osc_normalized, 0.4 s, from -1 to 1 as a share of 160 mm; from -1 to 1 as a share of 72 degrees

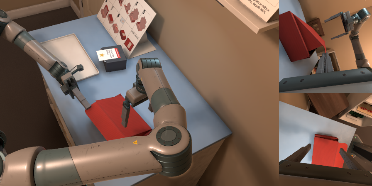R 588 -220 962, -7 0 -100, -100 6 7, 125. L 486 -19 892, -7 -100 0, -17 2 99, 2. Base. Camera 106 -643 1900, 47 42 -78, 74 -67 8

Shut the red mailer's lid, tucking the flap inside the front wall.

[-0.073, 0.359, -0.003, 0.004, 0.043, -0.002, -0.96, 0.100, -0.004, -0.010, -0.022, -0.337, 0.003, 1.00, 0.000, 0.000, 0.000]
